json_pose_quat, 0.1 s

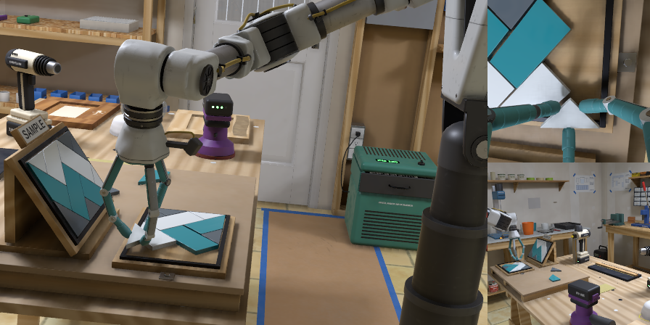R 564 77 90, 0 -17 -98, 55 82 -15, 26, tips 0 -17 199, 17 10 199, -17 10 199. Base. Camera 450 1139 534, -4 -96 -28, -100 2 9
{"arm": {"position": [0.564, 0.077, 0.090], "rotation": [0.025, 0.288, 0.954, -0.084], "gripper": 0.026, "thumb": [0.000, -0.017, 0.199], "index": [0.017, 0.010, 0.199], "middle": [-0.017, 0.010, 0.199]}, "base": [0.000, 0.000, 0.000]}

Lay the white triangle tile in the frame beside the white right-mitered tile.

{"arm": {"position": [0.564, 0.075, 0.083], "rotation": [0.035, 0.282, 0.957, -0.059], "gripper": 0.011, "thumb": [0.000, -0.012, 0.198], "index": [0.009, 0.007, 0.197], "middle": [-0.009, 0.005, 0.197]}}
